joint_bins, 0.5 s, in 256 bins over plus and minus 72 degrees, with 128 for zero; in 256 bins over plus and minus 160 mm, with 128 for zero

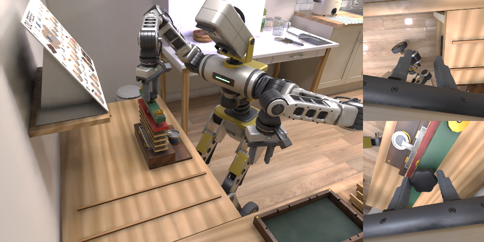R joints 142 17 -125 83 -39 86 119, 440 -88 1064, 0 0 -100, 95 32 0, 47. L joints 131 75 -112 112 -73 103 -92, 360 351 974, 0 0 -100, 77 -64 0, 41. Torso joints 301. Base. Camera 980 615 1539, -59 -58 -56, -71 70 2

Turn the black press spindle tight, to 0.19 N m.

128 127 128 127 128 129 128 136 128 128 128 128 128 128 128 94 128 128 128 128
